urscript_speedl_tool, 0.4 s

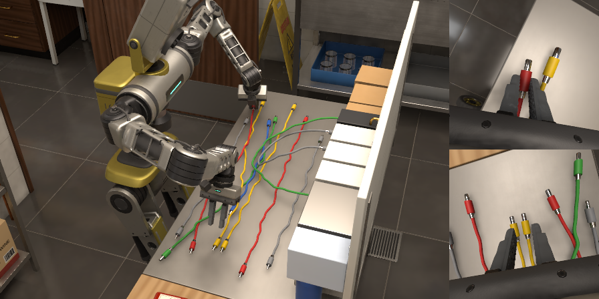R -72 1208 1192, -17 91 -39, -92 0 39, 23. L 67 1277 1912, 5 91 42, 99 0 -12, 14. Base. Camera 1297, -2 62 79, 100 4 0

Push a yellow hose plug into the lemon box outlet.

speedl(in_tool([0.000, 0.000, 0.000, 0.00, 0.00, 0.00]), a=5) # right
rq_move(201) # right
speedl(in_tool([-0.002, -0.001, 0.004, 0.00, 0.00, 0.00]), a=5) # left
rq_move(255) # left
set_base([0.000, 0.000, 0.000])
